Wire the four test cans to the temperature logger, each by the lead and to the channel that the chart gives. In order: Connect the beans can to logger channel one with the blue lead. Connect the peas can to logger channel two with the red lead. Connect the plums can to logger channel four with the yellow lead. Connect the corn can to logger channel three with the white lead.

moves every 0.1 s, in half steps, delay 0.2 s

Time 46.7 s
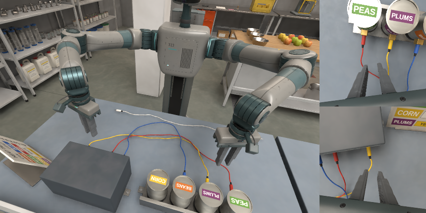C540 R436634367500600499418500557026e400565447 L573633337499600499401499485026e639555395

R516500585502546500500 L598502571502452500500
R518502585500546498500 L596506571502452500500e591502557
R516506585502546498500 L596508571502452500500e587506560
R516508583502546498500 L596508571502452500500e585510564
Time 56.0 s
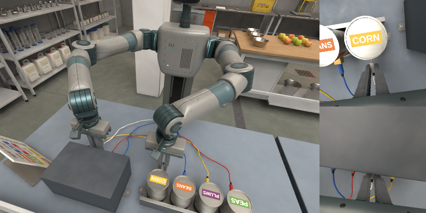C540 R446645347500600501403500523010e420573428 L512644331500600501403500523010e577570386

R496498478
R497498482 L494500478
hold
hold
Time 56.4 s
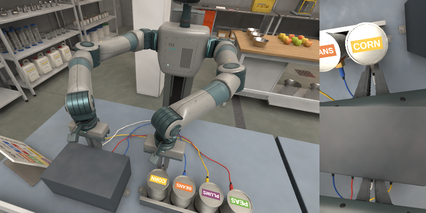C540 R445645346500600502403500523010e424574426 L512644330501600502403501523010e572572387

R499498488 L497500488
R500498494 L500500494
R502498502 L500500502
R502498506 L502498506
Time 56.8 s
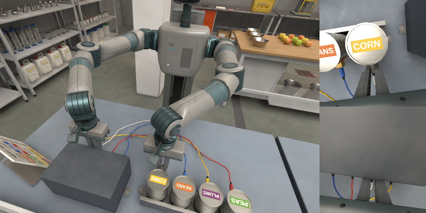C540 R445645346500600502403500523010e423573426 L512644330501600502403501523010e573571387

R503498508 L503498508
L502498506
hold
hold
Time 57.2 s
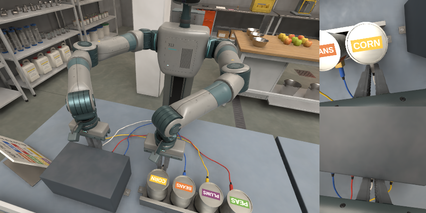C540 R445645346500600500403500523010e420573428 L512645330500600500403500523010e577570386

R502498506500500500516 L502498506502500500516
hold
hold
hold
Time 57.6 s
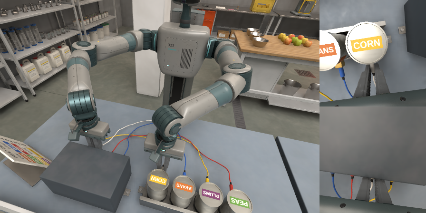C540 R445645346500600500403500523026e419573428 L512645330500600500403500523026e577570386

R502494502e510498493 L502494504
R505478510e504486498 L505478510
R507454519e496474504 L507456519
R509432533e485464515 L510432531
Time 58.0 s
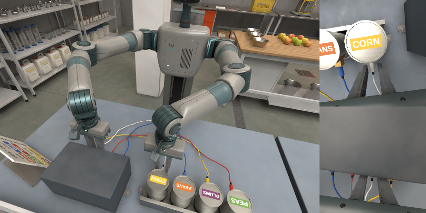C540 R445645346500600500403500523026e419572429 L512644331500600501403500523026e577569386

R511416541e481460519 L511416541
R514408551e478454524 L512406549e531438508
R514406555e478452528 L516406555500500500500
R514412553 L516414553
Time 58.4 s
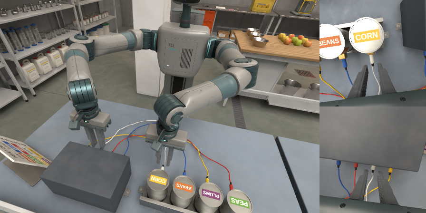C540 R447633352500600499403500523026e415564433 L513633336500600500403500523026e583560386

R514422547 L514424547
R513436539 L511438539
R508450529 L508450529
R505468520 L505468520
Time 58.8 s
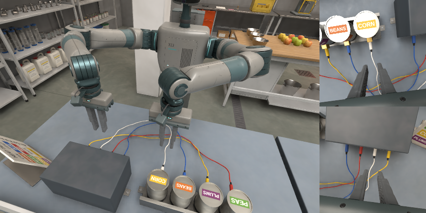C540 R449617361500600499403500523026e411557438 L515617345500600499403500523026e589551388

hold
hold
hold
hold
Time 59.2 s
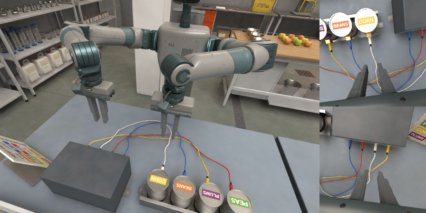C540 R450614363500600499403500523026e410555439 L516613347500600500403500523026e591548389

L502498504
hold
hold
hold
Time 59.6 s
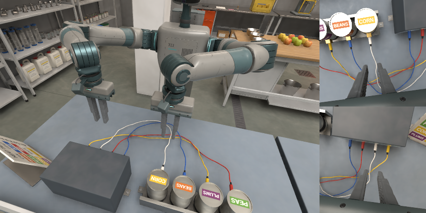C540 R450614363500600500403500523026e410555439 L516614347500600500403500523026e591548389

hold
hold
hold
hold
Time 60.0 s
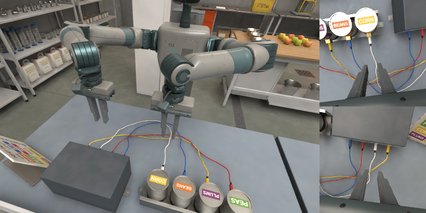C540 R450614363500600500403500523026e411555439 L516614347500600500403500523026e591548389

hold
hold
hold
hold
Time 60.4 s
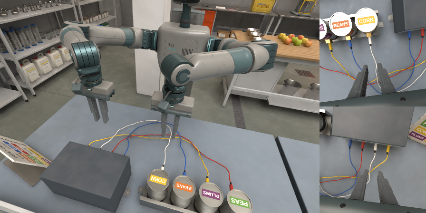C540 R450614363500600500403500523026e411555439 L516614347500600500403500523026e591548389

done
